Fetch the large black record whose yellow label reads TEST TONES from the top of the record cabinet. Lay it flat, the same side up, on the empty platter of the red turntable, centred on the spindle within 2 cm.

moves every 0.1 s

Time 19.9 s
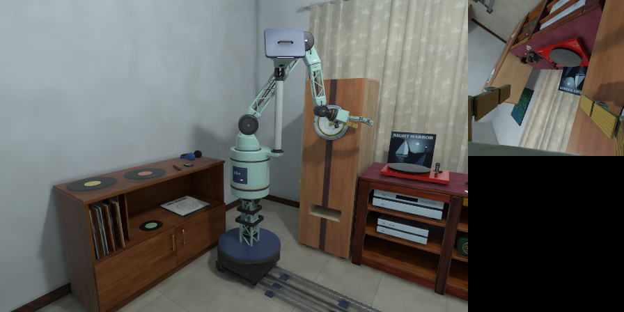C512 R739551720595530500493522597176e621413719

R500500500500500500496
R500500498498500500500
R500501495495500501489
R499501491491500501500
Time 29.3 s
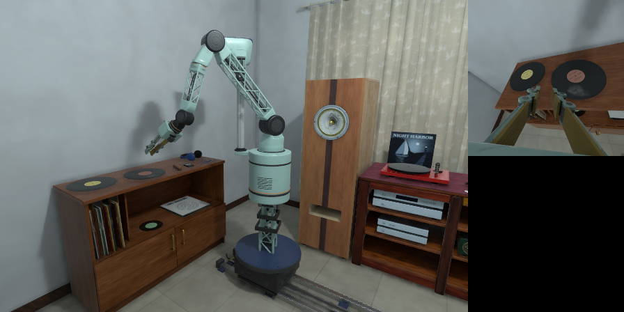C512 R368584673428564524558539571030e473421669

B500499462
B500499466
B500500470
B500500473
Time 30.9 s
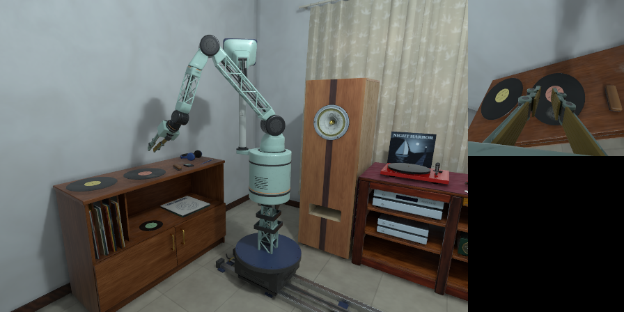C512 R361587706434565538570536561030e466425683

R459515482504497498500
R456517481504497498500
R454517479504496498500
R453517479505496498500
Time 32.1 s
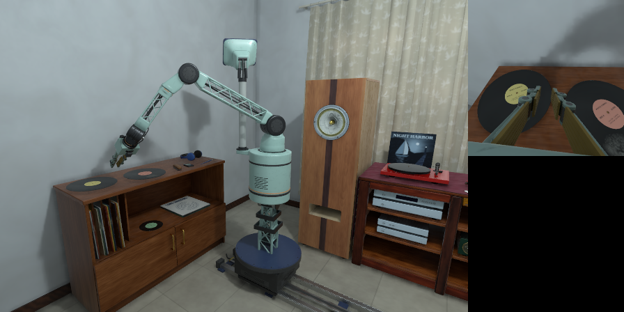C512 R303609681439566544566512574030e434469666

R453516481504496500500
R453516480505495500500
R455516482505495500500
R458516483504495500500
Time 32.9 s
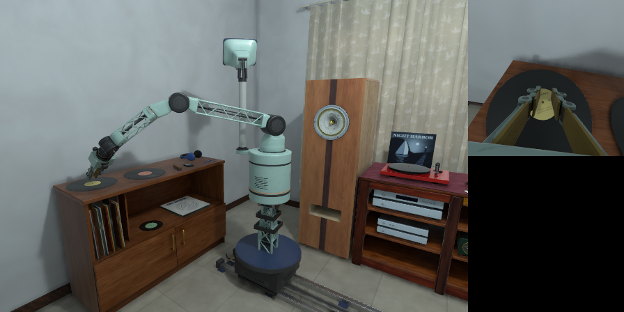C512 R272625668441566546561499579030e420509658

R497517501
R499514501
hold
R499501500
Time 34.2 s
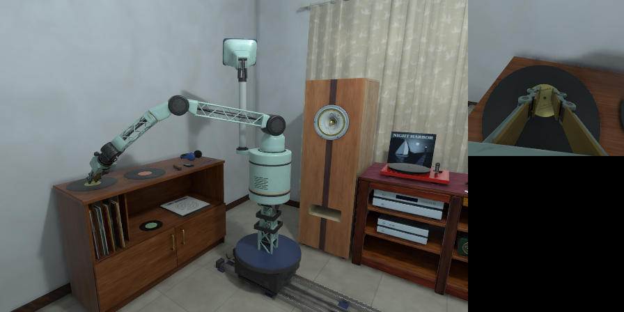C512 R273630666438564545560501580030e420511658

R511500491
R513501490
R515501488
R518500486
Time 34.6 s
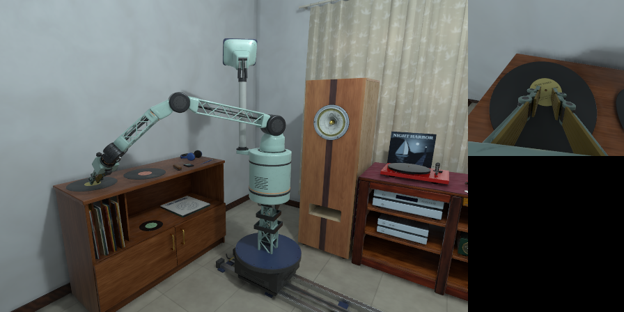C512 R279630662438564545559501580030e422507654

R519500485
R520500485
R520500485
R520500484
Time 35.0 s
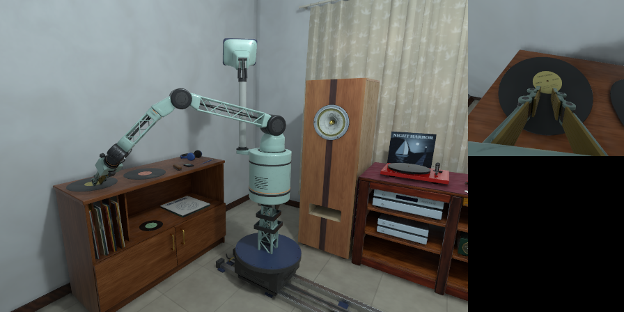C512 R287630655437564545559501581030e425501650

R520500485
R520501485
R520500484
R517500486
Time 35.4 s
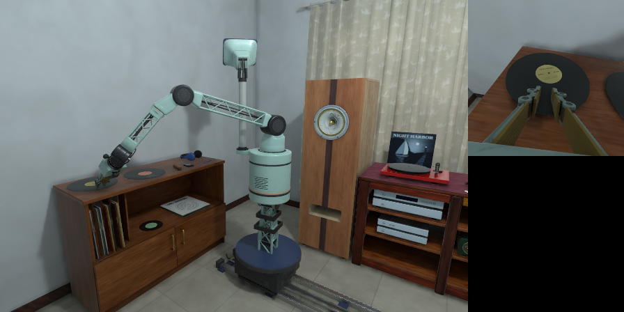C512 R295630649438564545559501581030e429497645

R514500489
R512501492
R510500492
R508500494
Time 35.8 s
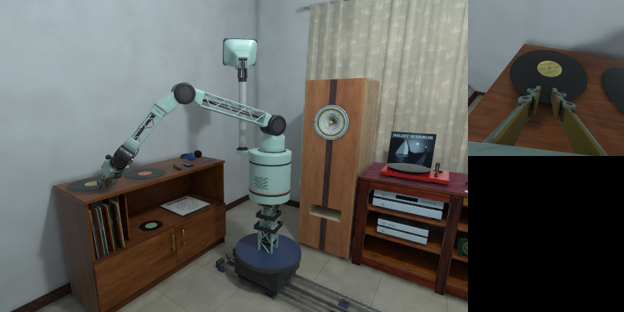C512 R300630644438564545559501580030e431495641

R507499495
R505492497
R503483498501500499500
R505475499504498500500
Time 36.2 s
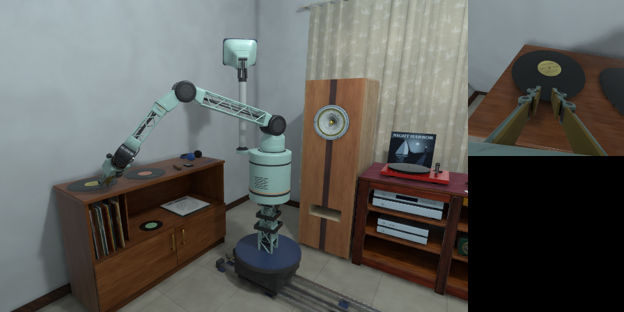C512 R303627643438564546559500580030e433491640

R509473498507496500500
R515479497511494500500
R518486496515492500500
R519492496517491501500
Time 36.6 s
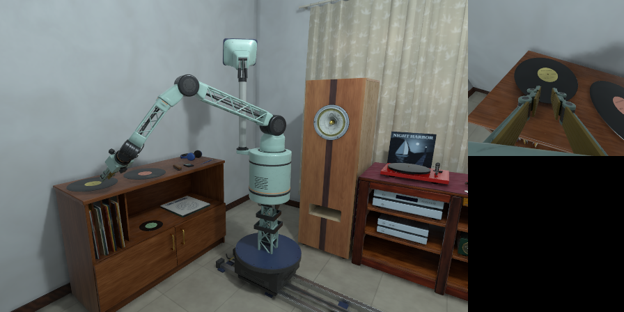C512 R308618642434557548551489585030e437484638

R519491496517492501500
R520491496516492501500
R520492496516492501500
R519492496517492501500
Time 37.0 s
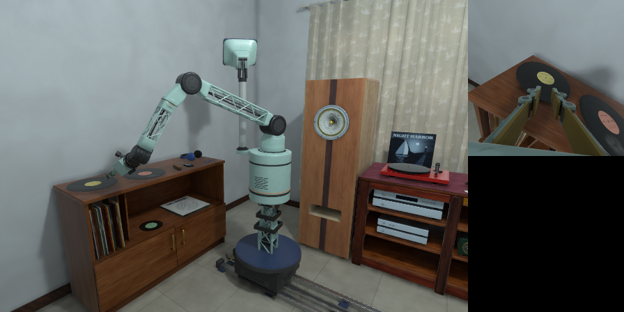C512 R317614640426545550539469587030e441481632

R519493495517492501500
R519492496517492501500
R519492497516491501500
R519492496516491501500
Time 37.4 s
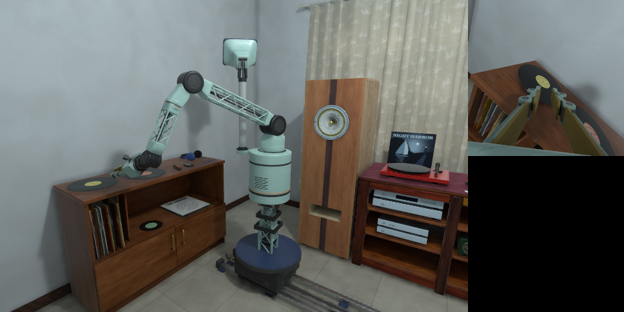C512 R325611638419534548528450582030e444480628

R520492496516492501500
R519492495516492501500
R519492495516492502500
R519492496516492502500
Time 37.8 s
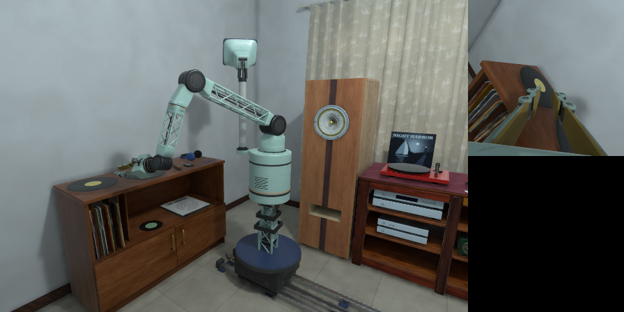C512 R333607636412523542517433572030e447479625

R519492496516492501500
R519491496516491501500
R519492496516491502500
R519492496516492502500
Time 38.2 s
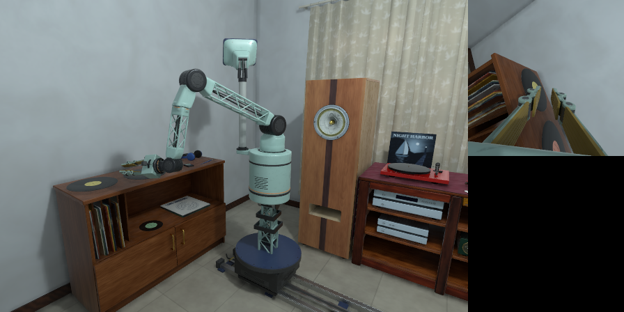C512 R342603634407514534508418557030e448478624

R519492496516492502500
R519491496516491502500
R519492496516491502500
R519492496516491502500
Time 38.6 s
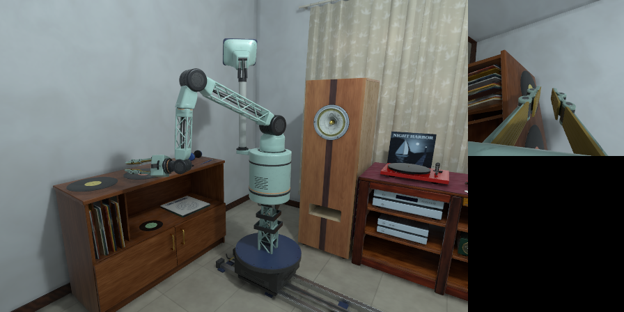C512 R350600632403506523503407537030e449478623

R519492496516491502500
R518493497516491502500
R518493497515491502500
R516494497514492502500
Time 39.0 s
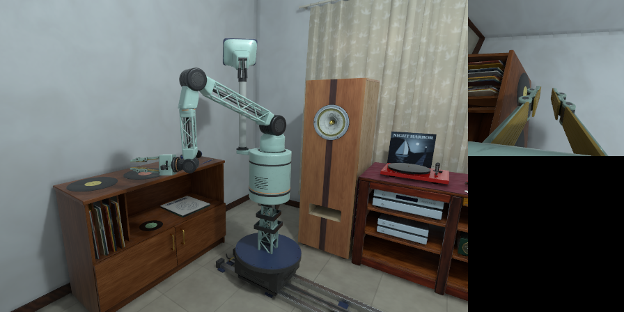C512 R358596630401502510500401515030e448477625

R514494497512493502500
R510496498509494501500
R507497499506496501500
R503499500503498501500
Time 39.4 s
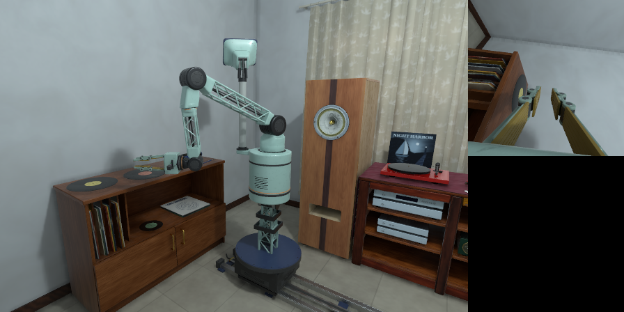C512 R363594629400501502499400501030e448476627

hold
hold
hold
hold
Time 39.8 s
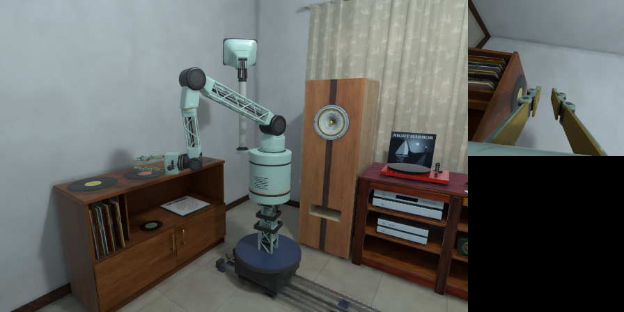C512 R363594629400500501500400501030e447476627

R495502502497502500500
R489503504494504500500
R482505507491506500500
R478506510489507499500
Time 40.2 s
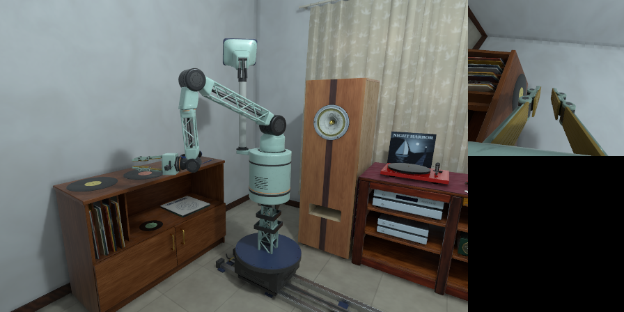C512 R359595630400500506501400508030e446478627

R473508511486508499500
R471508512484509499500
R470508512484510498500
R470507513484510498500
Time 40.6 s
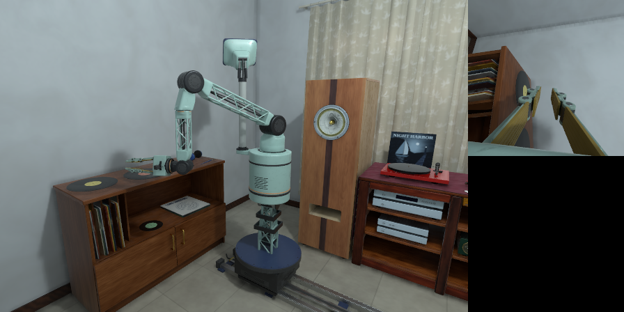C512 R347599635402502519503404529030e444480628

R470508512484510498500
R470509512484510498500
R471508512484510498500
R471508512484509497500
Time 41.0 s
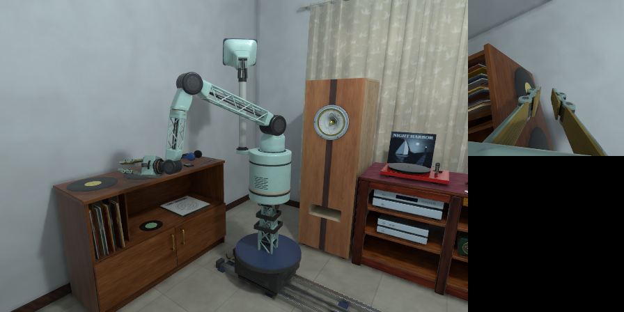C512 R334602641406508532509414549030e442482630

R470508512483509497500
R470508512483509498500
R470509512484509498500
R471508512484509498500
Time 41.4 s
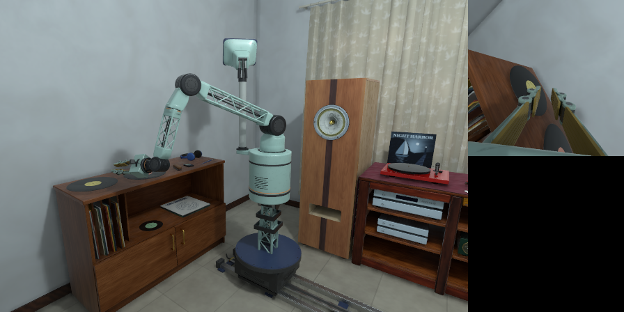C512 R321606646411518542517427566030e439484634

R470507512483508498500
R470508512483508498500
R470508512483508498500
R470508511483508499500
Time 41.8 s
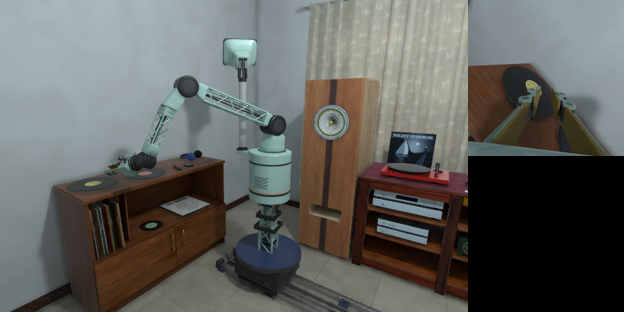C512 R309610651418529549527444578030e436486638

R470508512483508499500
R470509512483508499500
R470507511484508499500
R469507512483508499500
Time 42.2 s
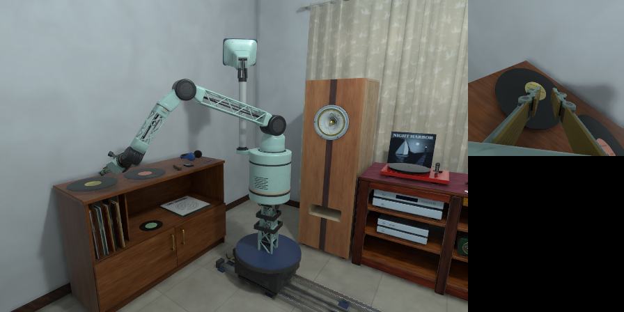C512 R296613657425541552539463584030e431491644

R469509511483508499500
R469508512483508499500
R469508511483508500500
R470508512484507500500
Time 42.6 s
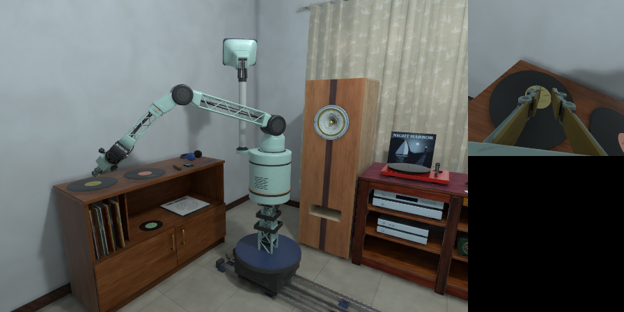C512 R283617662433554551551483584030e426498650

R471510511485507500500
R474513510486506500500
R482517507490504501500
R488519505494501501500
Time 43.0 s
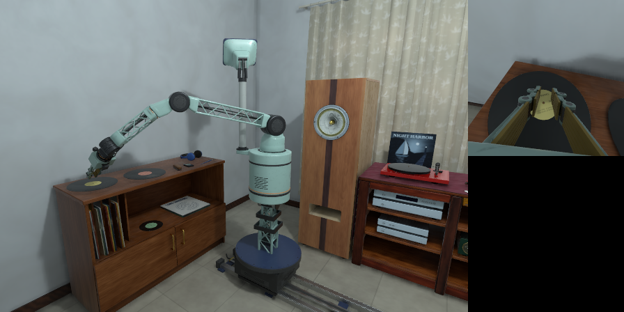C512 R273623666440564548560497580030e421508656

R494518501497499502500
R498515500
R500513500
R500511500
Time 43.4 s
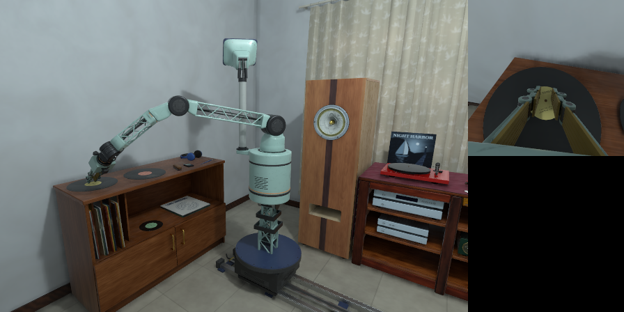C512 R272630666439564546560500580030e419513657

R500506500
hold
R500503500499500499500
hold
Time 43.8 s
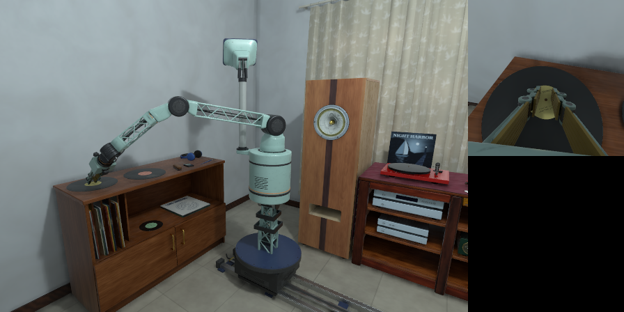C512 R272630666438564546560500580030e419513657

hold
R502504498
R505503496
R509503493
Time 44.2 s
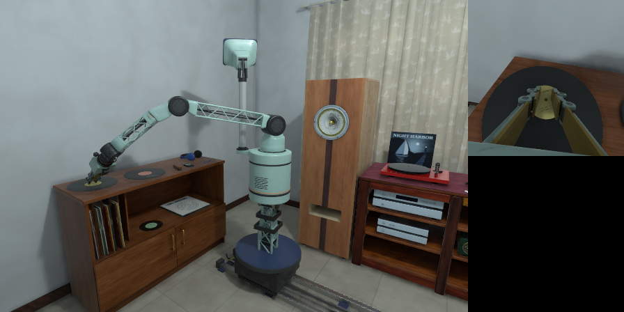C512 R273630666438564546560501580030e420513657

R512503491
R514503489
R515503488
R514503489
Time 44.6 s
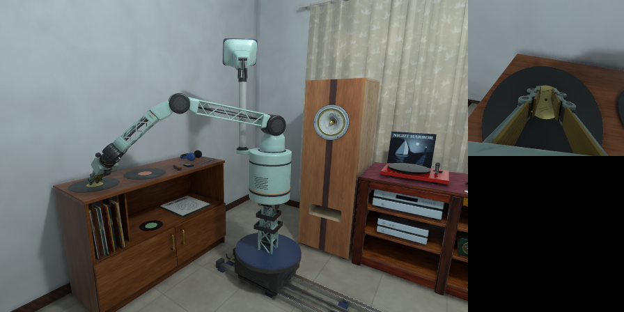C512 R278630661438564545559501581030e422508654

R511503492
R507503496
hold
hold
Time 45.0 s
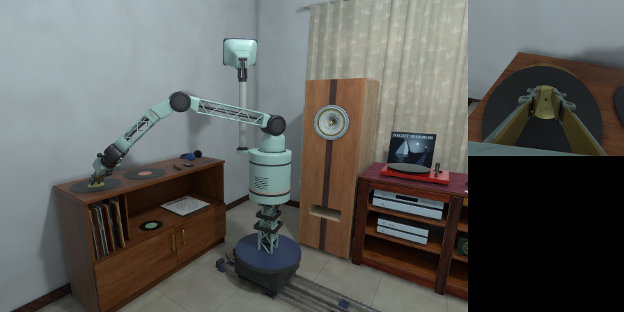C512 R280630659438564545559501580030e423507652

R506503496
R510503492
R513503489
R514503489
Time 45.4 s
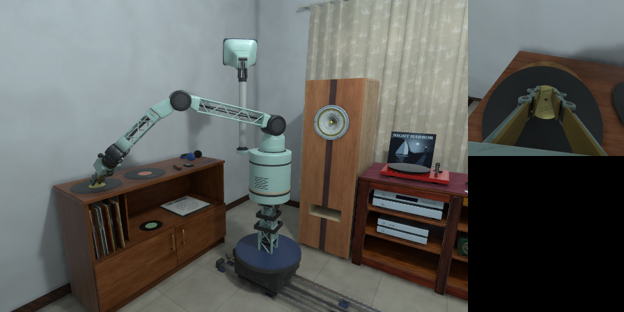C512 R284630657438564545559501580030e424505651

R517503487
R519503485
R520503485
R521503485
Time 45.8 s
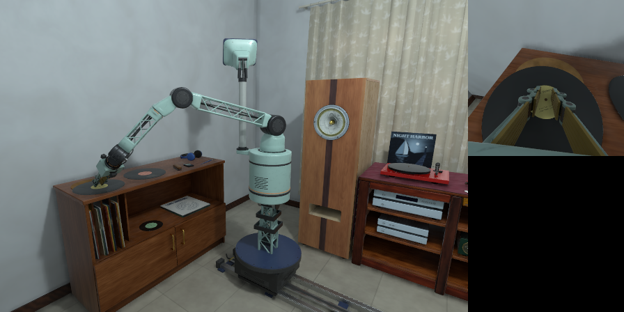C512 R291630651437564545559501581030e427500646

R521503484
R520503485
R517503487
R514503490
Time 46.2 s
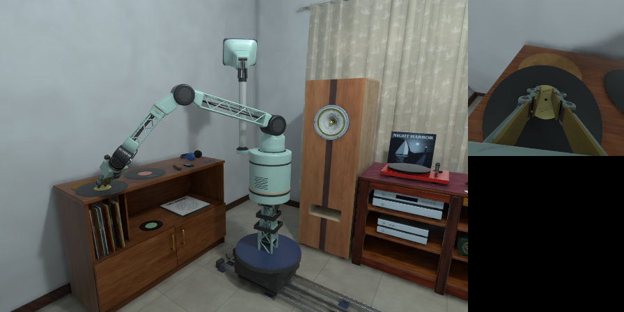C512 R298631645437563545559501581030e430496642

R511503492
R509501494
R505494496
R503484498500500499500
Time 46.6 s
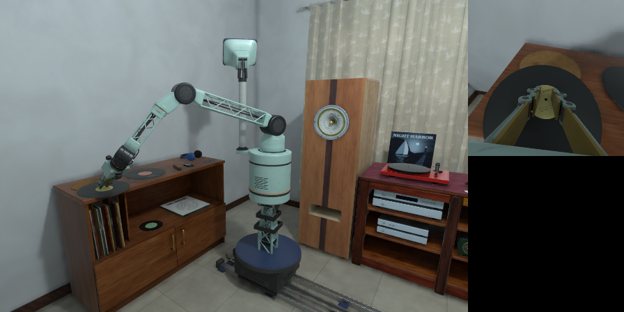C512 R302630642438564545559501580030e432494640

R505475499504498500500
R510472498508496500500
R515479497511494500500
R518486497514493500500
